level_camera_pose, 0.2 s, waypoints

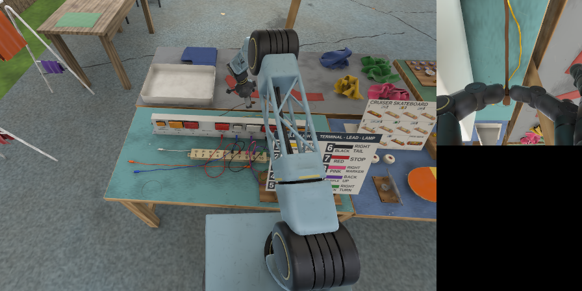R 188 891 896, 34 94 7, -2 -7 100, 5, tips 0 -18 157, 30 94 176, 0 10 160, -30 95 176. Base. Head -2 57. Camera 1911, 0 83 55, 100 0 0
R547723474534594507498493600005t500500500i500500500m500500500r500500500 B500500500 E500500

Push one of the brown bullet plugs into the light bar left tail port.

R546704474535593507495494600000t500510496i500499500m500484491
